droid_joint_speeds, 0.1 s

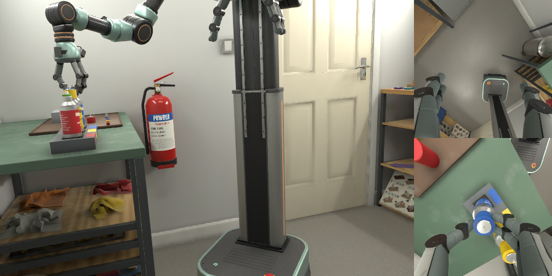R joints 20 25 79 24 -100 -105, 516 -411 1025, 0 0 -100, -18 98 0, 27, tips 0 -22 145, 12 23 146, -12 22 146. L joints 39 -1 76 -1 -115 90, 596 233 1135, 0 0 -100, 0 -100 0, 126, tips 0 75 145, 12 -74 147, -12 -74 147. Torso joints 945. Base. Camera 1282 506 1058, -86 -48 -20, -47 88 -6

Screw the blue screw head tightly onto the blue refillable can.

[-0.04, 0.00, 0.05, -0.03, 0.00, 1.97, 0.90, 0.000, 0.010, -0.005, 0.000, -0.001, -0.009, 0.000, 0.000, 0.000, -0.01, 0.00, 0.01, 0.00, -0.01, 0.00, 0.00, 0.000, 0.000, 0.000, 0.000, 0.000, 0.000, 0.000, 0.000, 0.000, 0.000, 0.000, 0.000, 0.00]
